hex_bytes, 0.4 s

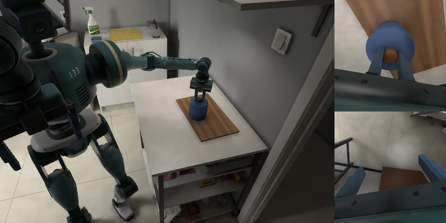R -238 323 275, 0 100 0, 76 0 65, 110. L 179 682 921, 0 100 0, 94 1 -33, 27. Base. Camera 812, 0 64 77, 100 0 0

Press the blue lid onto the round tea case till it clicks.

8008008008008008000008038038F2800800800DCD800800800
